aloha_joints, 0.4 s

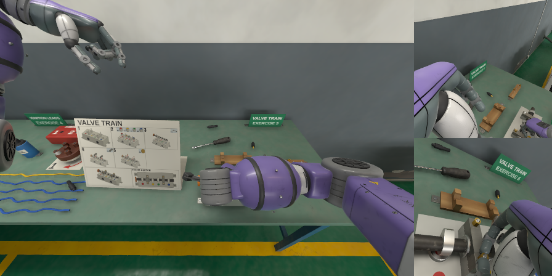R joints 73 27 -91 124 25 -115 118, 375 -63 108, 4 -2 -100, 86 -50 5, 0, tips 18 35 106, 20 56 108, 6 45 63, -10 43 56. L joints 90 41 -20 73 102 -111 13, 461 223 488, -40 -49 -77, -77 64 0, 25, tips 15 -19 125, 15 -75 125, 6 -43 74, -10 -40 66. Torso joints 514. Base. Head 0 42. Camera 117 0 575, 74 0 -67, 0 -100 0
[1.577, 0.710, -0.347, 1.269, 1.786, -1.930, 0.226, 0.26, 0.015, -0.019, 0.125, 0.015, -0.075, 0.125, 0.006, -0.043, 0.074, -0.010, -0.040, 0.066, 1.269, 0.471, -1.585, 2.165, 0.428, -2.002, 2.059, 0.00, 0.018, 0.035, 0.106, 0.020, 0.056, 0.108, 0.006, 0.045, 0.063, -0.010, 0.043, 0.056, 0.514, 0.000, 0.000, 0.000, -0.001, 0.739]

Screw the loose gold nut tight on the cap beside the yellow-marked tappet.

[1.577, 0.710, -0.347, 1.270, 1.786, -1.930, 0.227, 0.26, 0.015, -0.019, 0.125, 0.015, -0.075, 0.125, 0.006, -0.043, 0.075, -0.010, -0.040, 0.066, 1.298, 0.528, -1.621, 2.215, 0.403, -1.893, 1.947, 0.01, 0.018, 0.034, 0.106, 0.020, 0.057, 0.108, 0.006, 0.045, 0.063, -0.010, 0.042, 0.057, 0.514, 0.000, 0.000, 0.000, -0.002, 0.738]
